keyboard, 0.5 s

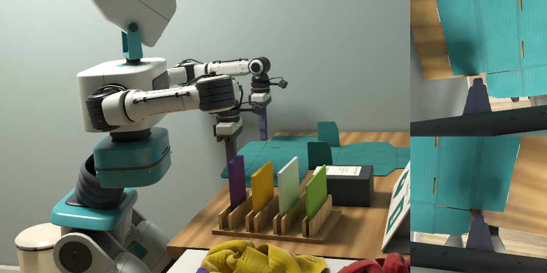R 38 537 1776, 0 100 0, -27 -1 -96, 0. L 169 537 2231, -1 100 1, -28 0 -96, 0. Base. Camera 552, -2 23 97, 100 8 0

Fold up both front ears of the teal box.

R> d3 w10 L> a3 f1 s10
